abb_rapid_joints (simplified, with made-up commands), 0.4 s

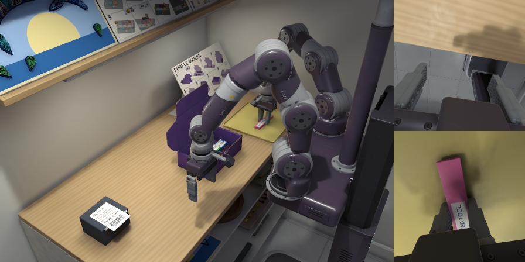R joints 28 35 26 96 0 22 65, 399 -368 17, 0 0 -100, -100 4 0, 27. L joints 31 0 17 129 0 33 -30, 287 323 176, 0 1 -100, 1 -100 -1, 94. Torso joints 722. Base. Camera -198 1006 962, 49 -67 -56, -82 -57 -3
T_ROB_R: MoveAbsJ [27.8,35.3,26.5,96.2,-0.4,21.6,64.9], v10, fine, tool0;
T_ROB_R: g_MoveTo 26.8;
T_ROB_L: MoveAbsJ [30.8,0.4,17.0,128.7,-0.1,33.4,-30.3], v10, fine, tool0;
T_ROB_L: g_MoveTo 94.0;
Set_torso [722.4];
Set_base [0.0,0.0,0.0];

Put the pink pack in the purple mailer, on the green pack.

T_ROB_R: MoveAbsJ [27.6,32.5,25.7,97.8,-0.4,23.6,65.0], v30, fine, tool0;
T_ROB_R: g_MoveTo 0.4;
T_ROB_L: MoveAbsJ [30.9,0.3,17.0,128.8,-0.1,33.4,-30.4], v10, fine, tool0;
Set_base [0.0,-0.1,0.0];
